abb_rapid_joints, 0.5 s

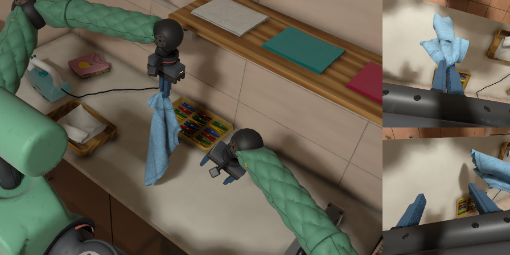R joints 117 67 -108 133 -72 63 -128, 575 -213 330, 9 42 -90, -18 90 40, 80. L joints 109 35 -85 114 111 -98 80, 629 41 462, 0 0 -100, 1 100 0, 4. Torso joints 786. Base. Camera -229 -648 1340, 61 41 -68, 62 -78 8
T_ROB_R: MoveAbsJ [116.7,67.4,-108.3,132.7,-71.7,63.5,-127.9], vmax, fine, tool0;
T_ROB_R: g_MoveTo 79.9;
T_ROB_L: MoveAbsJ [109.3,35.3,-84.7,114.2,110.8,-97.9,80.4], vmax, fine, tool0;
T_ROB_L: g_MoveTo 4.4;
Set_torso [785.8];
Set_base [0.0,0.0,0.0];

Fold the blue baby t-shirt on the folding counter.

T_ROB_L: MoveAbsJ [109.3,35.3,-84.7,114.2,110.8,-97.9,80.5], vmax, fine, tool0;
T_ROB_L: g_MoveTo 5.8;
Set_base [0.2,0.0,0.0];
